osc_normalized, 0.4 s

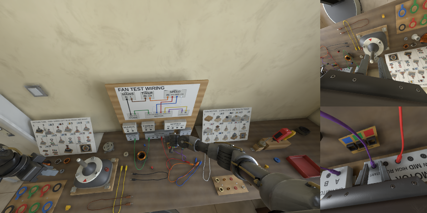R 625 -127 67, 60 1 -80, -2 100 0, 29. L 326 450 352, 17 -10 -98, 47 88 -1, 28. Base. Camera 133 -6 865, 74 -6 -67, -7 -100 0

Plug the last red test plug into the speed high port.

[-0.042, -0.002, 0.035, 0.000, 0.000, 0.000, 0.48, 0.000, 0.000, 0.000, 0.000, 0.000, 0.000, 0.50, 0.000, 0.000, 0.000]
